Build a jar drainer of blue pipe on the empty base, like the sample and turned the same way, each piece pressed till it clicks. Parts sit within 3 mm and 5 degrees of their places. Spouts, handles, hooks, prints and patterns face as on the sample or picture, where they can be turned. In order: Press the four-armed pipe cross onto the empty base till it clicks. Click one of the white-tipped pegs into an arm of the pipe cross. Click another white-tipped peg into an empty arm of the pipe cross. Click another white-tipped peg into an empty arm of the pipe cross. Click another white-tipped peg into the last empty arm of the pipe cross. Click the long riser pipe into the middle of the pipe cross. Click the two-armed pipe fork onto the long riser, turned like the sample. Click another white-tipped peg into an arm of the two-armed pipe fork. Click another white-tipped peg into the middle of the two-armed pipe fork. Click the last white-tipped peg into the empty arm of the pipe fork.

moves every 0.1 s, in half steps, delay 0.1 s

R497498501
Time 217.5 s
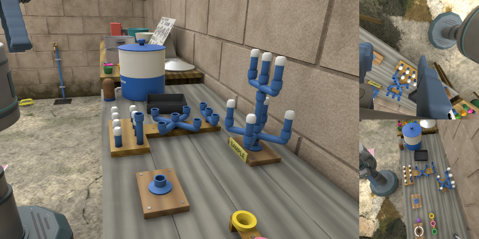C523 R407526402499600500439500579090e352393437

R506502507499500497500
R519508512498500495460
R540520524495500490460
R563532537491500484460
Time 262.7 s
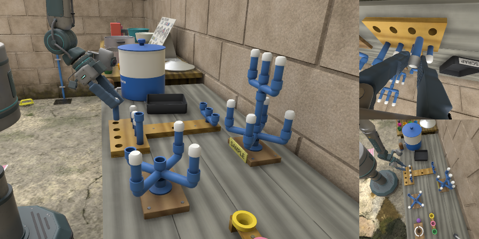C523 R453575451564577498504500600022e406430452

R537464394498516499500
R535468394498516499500
R537468394498516499500
R537468394498514499500
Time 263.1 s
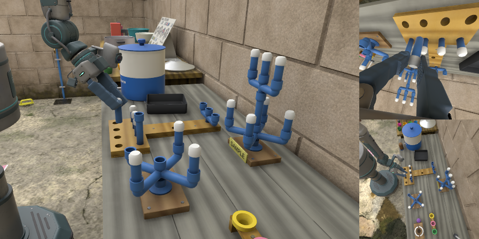C523 R461568430564577491514500599022e400425439

R537470394500514500500
R537472394500514500500
R538474392498516499500
R537478394498516499500
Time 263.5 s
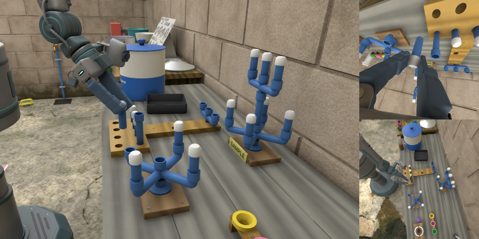C523 R469563408562577485524500597022e396424429

R534484402498514499500
R528490412498512499500
R520498437498508499500
R511506461500506500500
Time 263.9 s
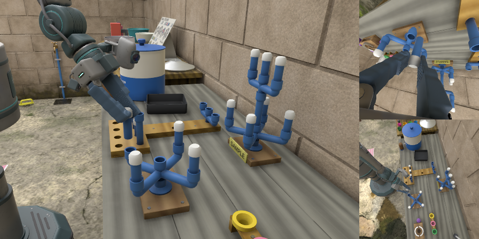C523 R476560388561577479533500594022e395427421

R504506484
hold
hold
hold
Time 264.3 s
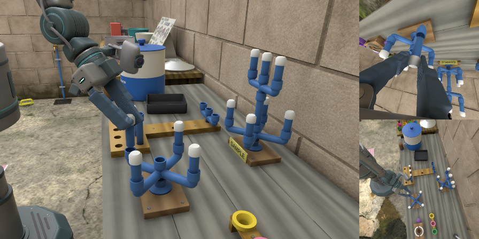C523 R478561383560577477535500594022e396429419

hold
R498502499
R496506499
R496510499
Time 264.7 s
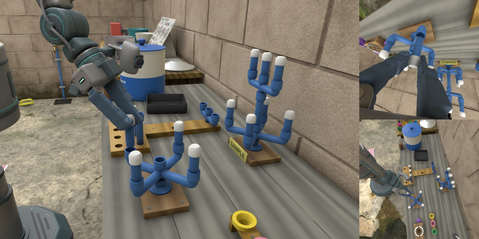C523 R478562383560577477535500594022e396429419

R496510500
R497510501
R497510501
R497514501
